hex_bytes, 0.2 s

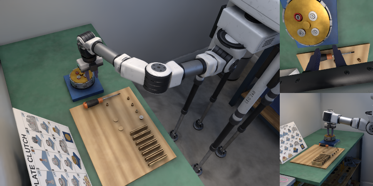R -183 810 738, 0 100 0, 84 0 54, 32. Base. Camera 933, 5 78 62, 100 -7 0

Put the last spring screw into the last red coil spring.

5E58F2841800800800B4E800800800
